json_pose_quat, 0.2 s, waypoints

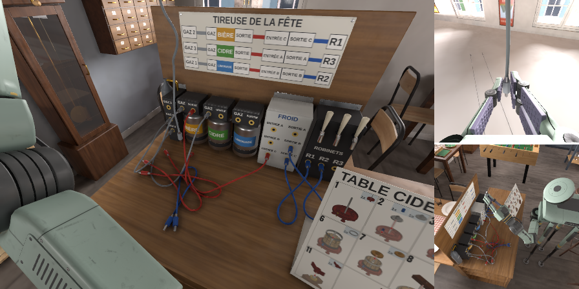R 633 365 782, 81 -37 45, 42 91 0, 15. Base. Camera 235 33 563, 72 30 -63, 38 -92 0
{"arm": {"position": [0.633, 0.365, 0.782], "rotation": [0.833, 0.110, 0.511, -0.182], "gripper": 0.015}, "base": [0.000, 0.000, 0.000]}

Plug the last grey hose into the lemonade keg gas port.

{"arm": {"gripper": 0.000}}
